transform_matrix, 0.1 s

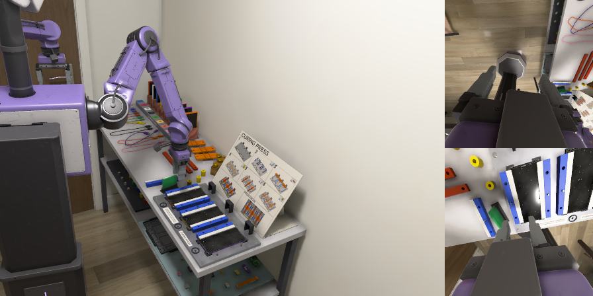R 156 -494 107, 0 -1 -100, -98 -17 1, 41. L 515 -46 374, 0 0 -100, 0 -100 0, 94. Base. Camera -1060 -197 923, 82 -32 -48, -32 -94 9
right matrix: 0.173 -0.985 -0.004 0.156 -0.985 -0.173 -0.006 -0.494 0.005 0.005 -1.000 0.107; gripper: 0.041
left matrix: 1.000 -0.001 0.001 0.515 -0.001 -1.000 0.000 -0.046 0.001 0.000 -1.000 0.374; gripper: 0.094
base: 0.000 0.000 0.000

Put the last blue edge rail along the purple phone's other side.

right matrix: 0.160 -0.987 0.004 0.233 -0.987 -0.160 0.002 -0.465 -0.001 -0.004 -1.000 0.104
left matrix: 1.000 0.000 0.000 0.515 0.000 -1.000 -0.001 -0.046 0.000 0.001 -1.000 0.374
